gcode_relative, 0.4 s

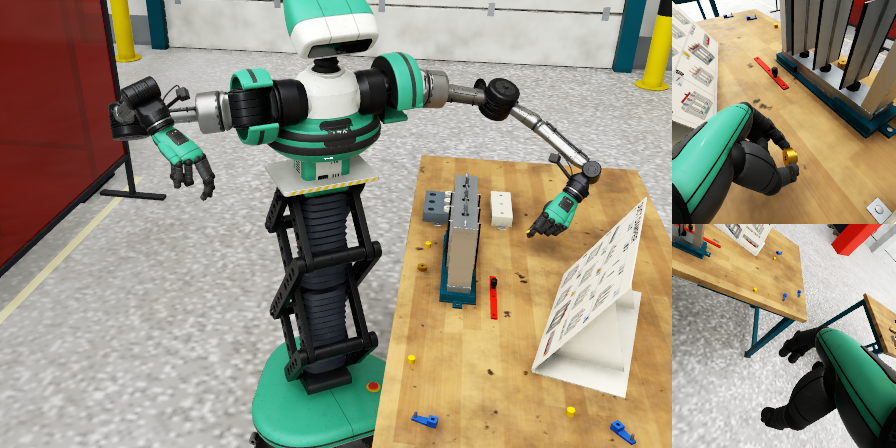R 311 -428 351, -2 -1 -100, 82 57 -2, 68, tips 15 5 124, 24 88 125, 6 88 125, -9 40 66, -21 39 59. L 328 488 58, -40 -37 -84, -69 73 1, 10, tips 15 -29 124, 15 -64 126, 6 -45 62, -11 -43 56, -22 -42 51. Base. Camera 1678 -653 1012, -81 33 -49, 38 93 0

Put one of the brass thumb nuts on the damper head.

T1 G91 G1 X0.0 Y0.0 Z0.0 A0.0 B0.0 C0.0 S67.7
T2 G91 G1 X-10.0 Y3.0 Z22.4 A17.8 B-18.3 C-2.7 S0.0
